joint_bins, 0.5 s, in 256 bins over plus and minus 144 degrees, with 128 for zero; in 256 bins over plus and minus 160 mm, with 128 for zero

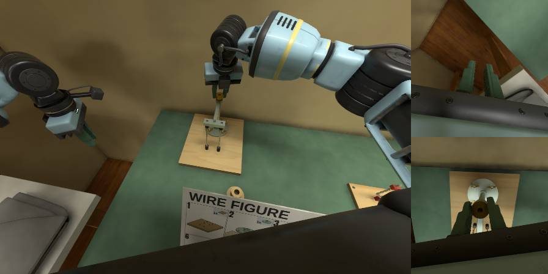R joints 121 24 -88 76 -102 84 -122, 654 -144 188, 26 -2 -97, -9 -100 0, 27. L joints 124 49 -95 97 93 -88 -33, 538 281 162, -1 0 -100, -99 -17 1, 17. Torso joints 369. Base. Head -10 52. Camera 202 -13 531, 61 -11 -79, -17 -98 0

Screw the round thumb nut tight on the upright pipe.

129 128 128 128 128 129 128 97 128 128 128 128 128 128 128 39 128 128 128 128 128 128
